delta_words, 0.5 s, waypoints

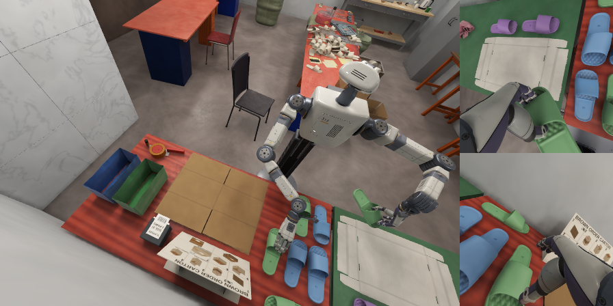R 401 1011 160, -10 97 -22, -41 -24 -88, 96, tips 15 -12 123, 21 106 124, 4 106 126, -12 107 122, -28 104 103. L 884 867 274, -24 84 48, -38 -54 75, 51, tips 15 -14 124, 21 -81 126, 4 -79 126, -13 -85 121, -27 -77 109. Base. Camera 1141, 9 81 58, 99 -11 0

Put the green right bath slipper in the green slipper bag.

R right 1 down 78 away 3 tipaway 0i500500500m500500500r500500500l500500500 L right 0 close 14t500495500i500505499m500499500r501502500l500500500
